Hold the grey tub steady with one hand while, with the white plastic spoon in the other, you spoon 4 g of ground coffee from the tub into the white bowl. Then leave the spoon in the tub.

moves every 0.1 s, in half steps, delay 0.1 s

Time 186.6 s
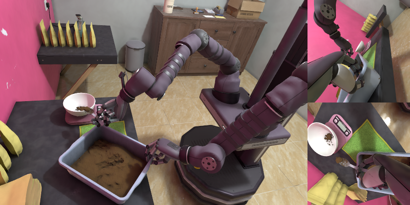C538 R455638400410525463521597514000t523570622i522572642m504572640r491530561l479531556e563577477 L518663369444583500562542433000t515467639i523451640m506453640r491463558l477465552e619556369

R448490588499506497500
R449490586496508498500
R454490577491508495500
R460490565487508491500
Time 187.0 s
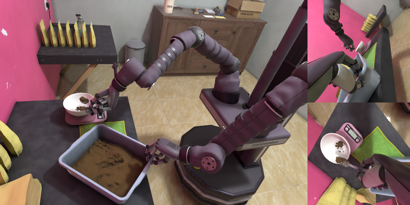C538 R445637415409526467523597512000t523570622i522572642m504572640r491530561l479531556e560577485 L518663369444583500562542433000t515467639i523451640m506453640r491463558l477465552e620556369

R467488551480508485500
R474488538473510482500
R477488527468510479500
R480488521465510480500
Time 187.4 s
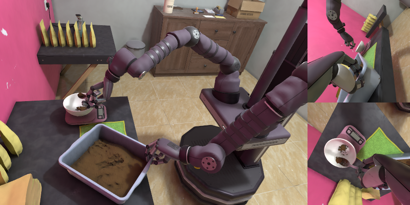C538 R439635423410530468533595497000t523570622i522572642m504572640r491530561l479531556e556579491 L518663369444583500562541433000t515467639i523451640m506453640r491463558l477465552e620556369

R483488520464510482500
R484488523464510484500
R485490524463510485500
R485492526460510486500
